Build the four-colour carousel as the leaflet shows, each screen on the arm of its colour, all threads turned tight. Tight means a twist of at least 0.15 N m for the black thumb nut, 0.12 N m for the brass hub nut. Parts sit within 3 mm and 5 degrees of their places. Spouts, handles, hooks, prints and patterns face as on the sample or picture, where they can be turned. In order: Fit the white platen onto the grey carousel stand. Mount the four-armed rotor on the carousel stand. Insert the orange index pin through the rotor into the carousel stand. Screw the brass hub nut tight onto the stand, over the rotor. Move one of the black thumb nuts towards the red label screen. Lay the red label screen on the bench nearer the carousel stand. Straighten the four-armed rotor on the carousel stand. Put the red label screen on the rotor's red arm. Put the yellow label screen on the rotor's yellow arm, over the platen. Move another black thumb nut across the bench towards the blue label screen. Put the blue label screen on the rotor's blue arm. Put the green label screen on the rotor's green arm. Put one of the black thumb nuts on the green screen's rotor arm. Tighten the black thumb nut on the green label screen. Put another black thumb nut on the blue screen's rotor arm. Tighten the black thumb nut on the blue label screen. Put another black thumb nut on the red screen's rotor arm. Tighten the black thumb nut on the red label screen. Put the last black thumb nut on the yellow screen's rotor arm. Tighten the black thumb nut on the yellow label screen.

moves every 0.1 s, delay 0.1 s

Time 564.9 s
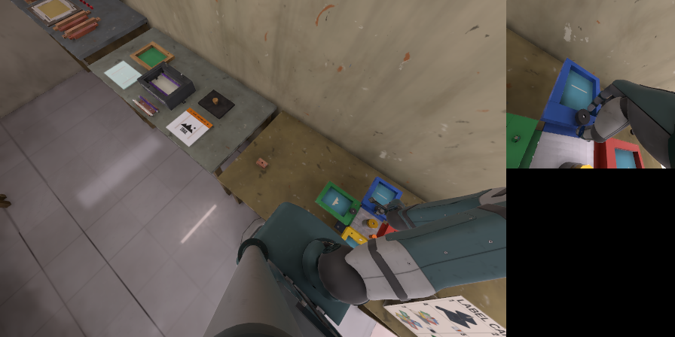C568 R645696278503600496588500547023t514520624i515573625m507543574e610556259

R502479499500500499500
R513476491501503495500
R527480481502506491500
R538487475503508488500
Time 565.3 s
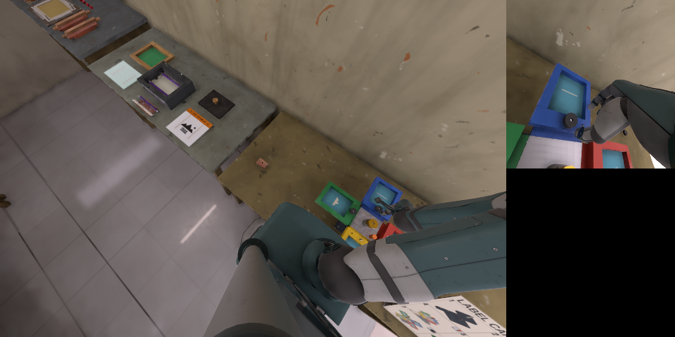C568 R649688275507600497589495545028t515517624i515577625m507543574e607550255

R544493472503509487500
R545496470502509487500
R546498470501508488500
R547500470500508490500
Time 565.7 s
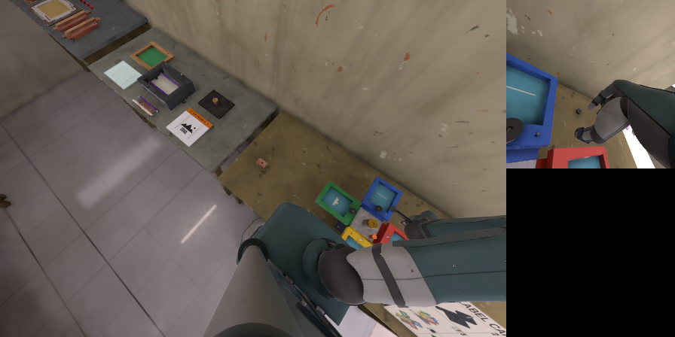C568 R668685264525597499591477533029t515517624i515577625m507543574e612553248

R547501470500507492500
R547500469499507494500
R547500469498506497500
R547500470498505500500
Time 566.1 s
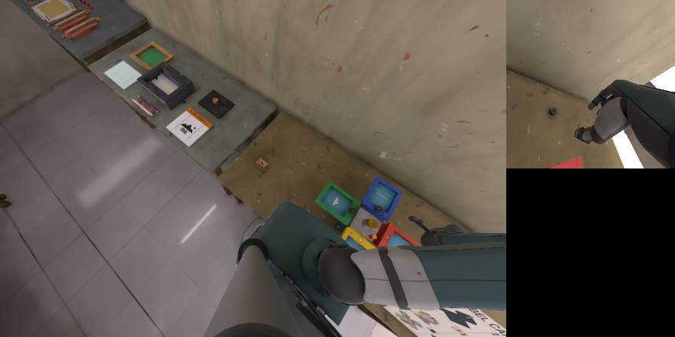C568 R688685252534594496592468524029t515517624i515577625m507543574e618559241

R548499471498505503500
R548499470498505506500
R548500470498504508500
R548506471498504509500
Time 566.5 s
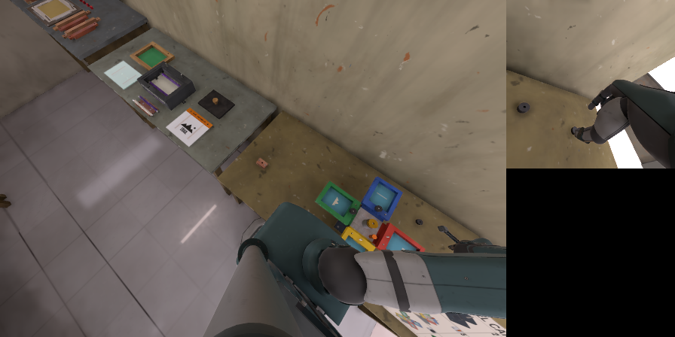C568 R709685239528596490595474518029t515517624i515577625m507543574e623564235

R546513472498503511500
R543523474498503511500
R539532477499502511500
R531541481499502509500
